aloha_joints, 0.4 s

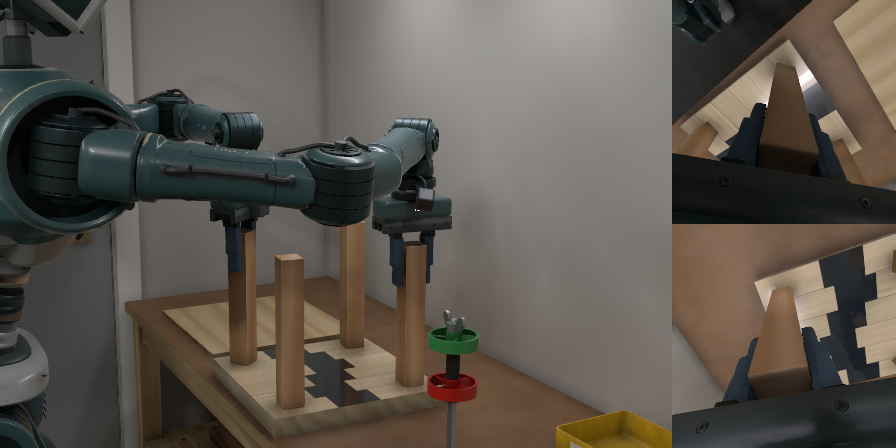R joints 83 28 -79 74 -98 95 141, 556 -162 199, 0 0 -100, -99 10 0, 34. L joints 89 25 -90 115 -91 90 -141, 360 42 200, 0 0 -100, 78 63 0, 34. Torso joints 439. Base. Camera -153 -1319 549, 44 88 -20, 89 -45 0
[1.549, 0.435, -1.568, 2.005, -1.591, 1.573, -2.459, 0.31, 1.445, 0.495, -1.382, 1.297, -1.714, 1.664, 2.456, 0.31, 0.439, 0.000, 0.000, 0.000]

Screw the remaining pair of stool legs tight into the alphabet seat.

[1.547, 0.435, -1.569, 2.003, -1.594, 1.572, -2.461, 0.53, 1.445, 0.496, -1.382, 1.299, -1.713, 1.665, 2.458, 0.53, 0.439, 0.000, 0.000, 0.000]
